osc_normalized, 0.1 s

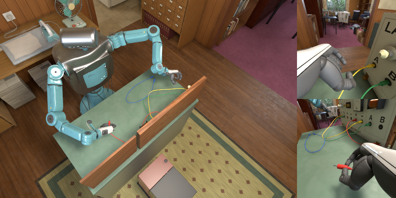R 525 -151 70, -54 45 -71, 68 74 -5, 1, tips 17 34 106, 18 57 108, 6 44 63. L 625 441 160, 70 6 -71, 7 -100 -1, 14, tips 17 -26 107, 17 -68 108, 6 -43 75. Base. Camera 1059 -329 1294, -36 37 -86, 67 74 4

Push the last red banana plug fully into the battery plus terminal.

[0.031, 0.008, 0.035, -0.010, 0.003, -0.118, 1.00, 0.000, 0.000, 0.000, 0.000, 0.000, 0.000, 0.000, 0.000, 0.000, 0.000, 0.000, 0.000, 0.000, 0.000, 0.000, 0.69, 0.000, 0.000, 0.000, 0.000, 0.000, 0.000, 0.000, 0.000, 0.000, 0.000, 0.000, 0.000]
